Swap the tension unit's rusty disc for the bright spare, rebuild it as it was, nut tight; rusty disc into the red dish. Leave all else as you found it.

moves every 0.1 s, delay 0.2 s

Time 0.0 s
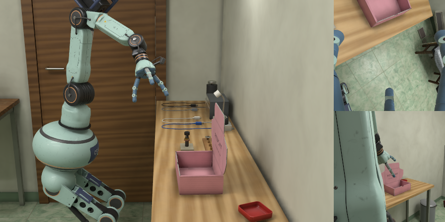C515 R484594673526574438422478442142t500418647i571541647m429541647e397521757

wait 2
B501498500
B502495500
B503492500
B504489500
B505487500
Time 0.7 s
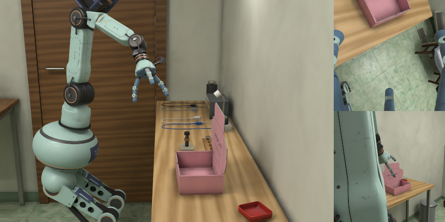C515 R484594671526574438422478442142t500418647i571541647m429541647e398521755

B505485500
B506483500
B507480500
B508478500
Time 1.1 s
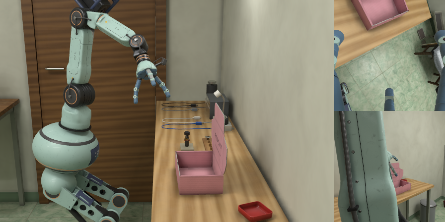C515 R486594665526574438422478442142t500418647i571541647m429541647e400521748

B509476500
B510474500
B511472500
B511470500
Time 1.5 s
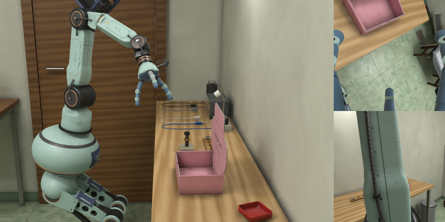C515 R490594652526574437422478442142t500418647i571541647m429541647e403521738

B511469500
B512468500
B513466500
B513465499
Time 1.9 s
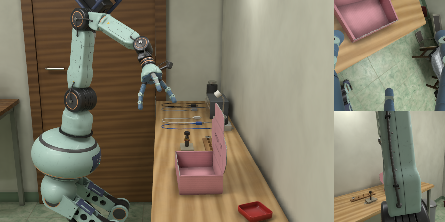C515 R493594640526574438422478442142t500418647i571541647m429541647e407521724

B513463499
B514463500
B514462500
B515461500
